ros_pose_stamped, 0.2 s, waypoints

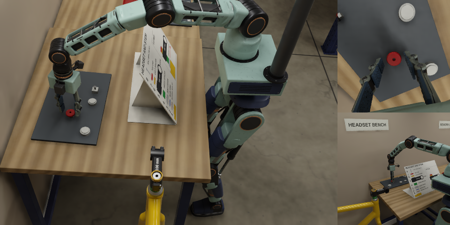R 669 144 50, 0 1 -100, -95 32 1, 52. Base. Camera 427 1128 1167, -9 -65 -75, -100 5 8
pose: {position: {x: 0.6692, y: 0.1445, z: 0.0496}, orientation: {x: -0.584, y: 0.812, z: 0.004, w: 0.001}}
gripper: {position: 0.0521}
base: {forward: 0.0000, left: 0.0000, turn_left: 0.000}

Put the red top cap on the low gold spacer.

pose: {position: {x: 0.6690, y: 0.1444, z: 0.0464}, orientation: {x: -0.588, y: 0.809, z: 0.005, w: 0.004}}
base: {forward: -0.0004, left: -0.0002, turn_left: 0.000}
